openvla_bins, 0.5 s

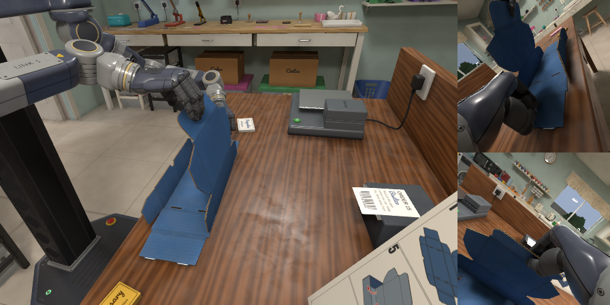R -69 -89 576, 57 71 41, 82 -45 -36, 0, tips 16 37 124, 21 50 126, 3 49 126, -13 47 121, -27 49 110. L -30 -29 851, 11 99 13, -14 -11 98, 0, tips 21 -44 80, 17 -49 125, 6 -44 74, -10 -40 66, -22 -39 59. Base. Camera 448, -4 -84 -54

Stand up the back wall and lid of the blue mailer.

85 140 146 125 151 92 1 128 128 128 128 128 128 128 128 128 128 128 128 128 128 128 128 128 128 128 128 128 0 128 128 128 128 130 128 128 128 128 128 128 128 128 128 128 128 128 128
